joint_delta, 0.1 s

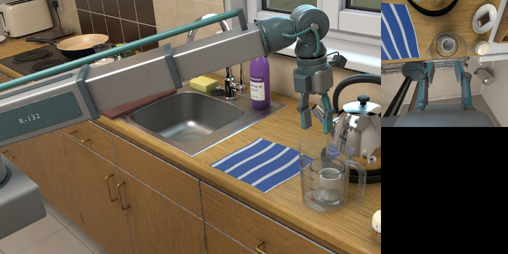R joints 37 101 166 166 -5 -97 -38, 666 -497 1104, 0 -11 -99, 0 -99 11, 45. Torso joints 688. Camera -141 -1079 1615, 55 71 -45, 75 -65 -10

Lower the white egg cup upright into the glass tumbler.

R500525484484500475497535
